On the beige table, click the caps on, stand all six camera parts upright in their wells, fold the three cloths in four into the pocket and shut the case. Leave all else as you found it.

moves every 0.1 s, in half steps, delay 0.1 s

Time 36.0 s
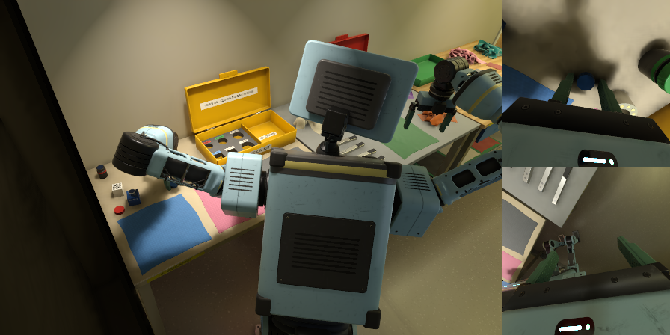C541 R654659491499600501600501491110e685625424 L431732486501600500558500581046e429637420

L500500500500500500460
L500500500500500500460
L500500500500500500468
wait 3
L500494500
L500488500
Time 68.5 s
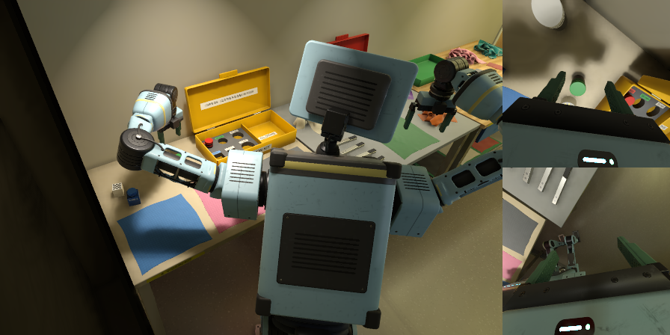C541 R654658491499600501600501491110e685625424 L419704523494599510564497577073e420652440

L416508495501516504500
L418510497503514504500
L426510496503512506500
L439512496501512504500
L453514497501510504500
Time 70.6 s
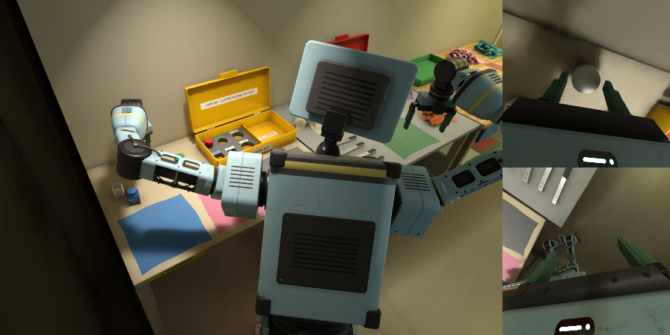C541 R654659491500600501600501491110e685625424 L391718521491599513578499563065e417659439

L500508500
hold
hold
L500500500500500500460
L500500500500500500460
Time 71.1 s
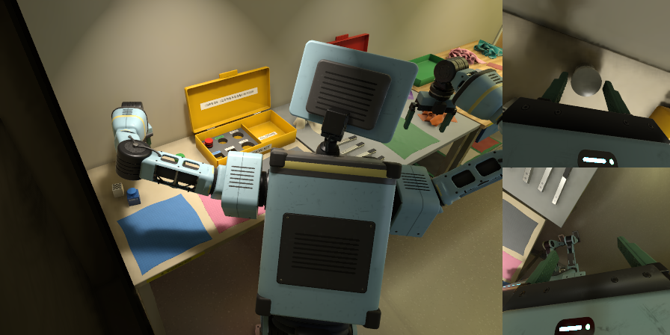C541 R654659491499600501600501491110e685625424 L391719521491599513578499563065e417660439

L500500500500500500460
L500500500500500500460
L500500500500500500490
L500500500500500500490
L500500500500500500490
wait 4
L500494500
L502488500
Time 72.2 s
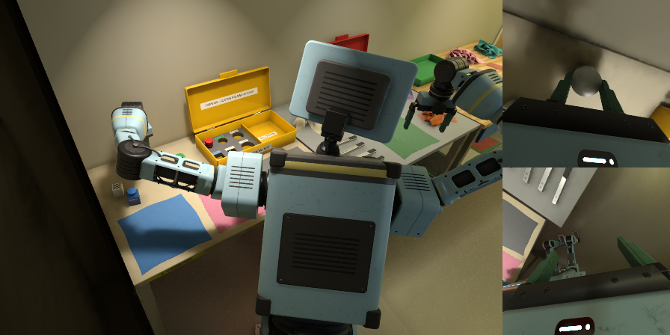C541 R654659491500600501600501491110e685625424 L391719521491599513578499563050e417659439

L502478500
L502470500
L508460497
L519452493
L535448488
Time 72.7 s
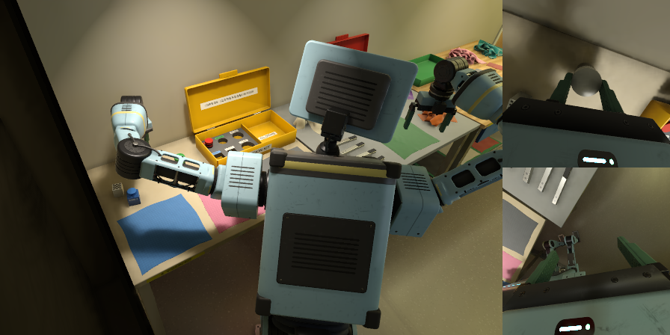C541 R653658491500600501600500491110e685625424 L393710520491599513578499563050e418656438

L546448485
L558450485
L567456487
L573468499
L576476508e509478503
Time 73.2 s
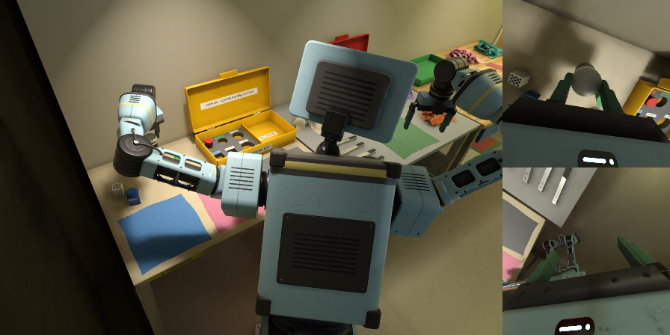C541 R654658491500600501600500491110e685625424 L409698517491599513578499563050e421649433

L580486518
L583492525
L583498527
L582498529
L582496531
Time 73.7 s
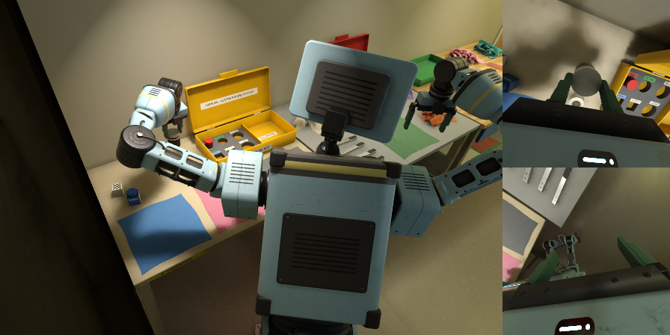C541 R654659491500600501600500491110e685625424 L432696523491599513578499563050e423645440

L581498536
L578498542e531458554
L574500547
L573500551
L571500553
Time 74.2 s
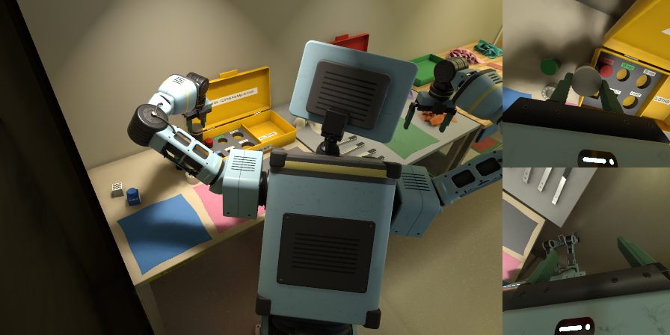C541 R654659491500600500600500491110e685625424 L453696535491599512578499563050e431635456

L569500554
L569500554
L569500552
L569502552e540496562
L565502550e529516564
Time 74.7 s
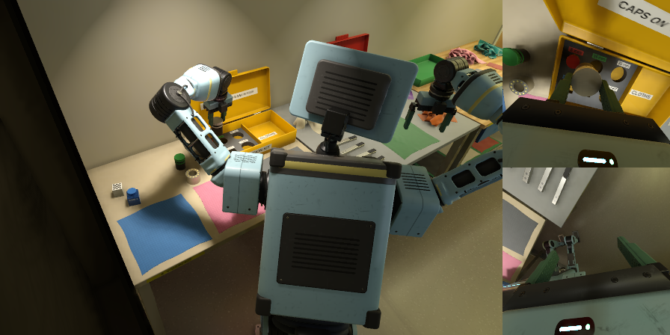C541 R654658491500600501600500491110e685625424 L472697549491599512578499563050e444629474

L558504547e526524561
L554506546e525526557
L551506542e525526553
L544510537e524526547
L537516530e520526539
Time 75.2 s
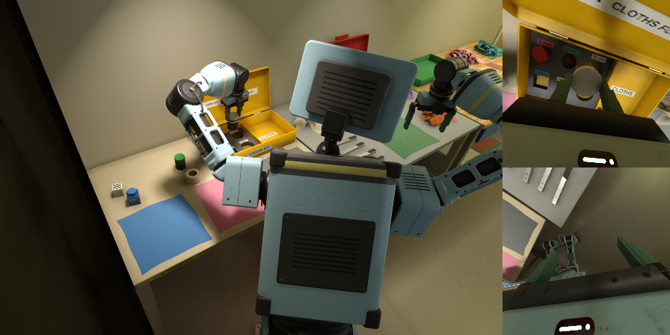C541 R654659491500600501600500491110e685625424 L487699561491599513577499563050e451636489

L528520522e511528533
L516524514e502528524
L507526507e498520512
L502524502
L500516500
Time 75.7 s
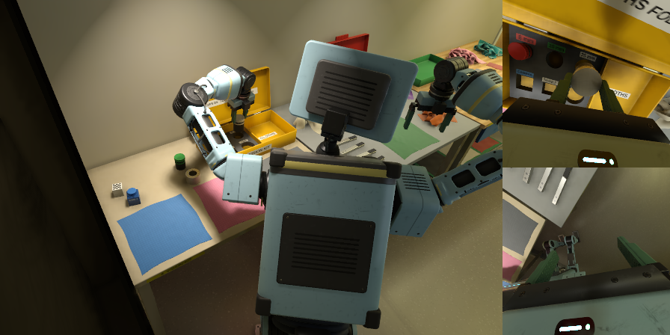C541 R654659491500600500600501491110e685625424 L491705565491599513577498563050e453642494

L500510498
L500506500
hold
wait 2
L500500498
L500502498
